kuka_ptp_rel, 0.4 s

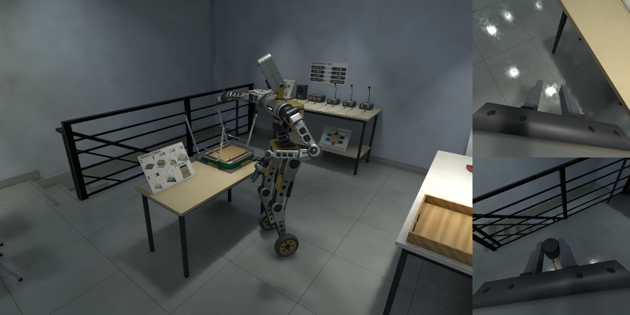R joints -41 83 43 46 -132 35 44, 276 -919 1079, 27 -82 -50, -95 -31 0, 29. L joints -22 54 -20 128 -164 56 41, 328 267 820, 52 -7 -85, -14 -99 0, 34. Torso joints 474. Base. Camera 933 1856 1720, -27 -88 -40, -96 29 0

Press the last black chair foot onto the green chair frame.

R: PTP_REL {A1 -0.20, A2 -0.10, A3 -1.79, A4 -0.06, A5 0.06, A6 -1.21, A7 1.56}
R: GRIP(0.0)
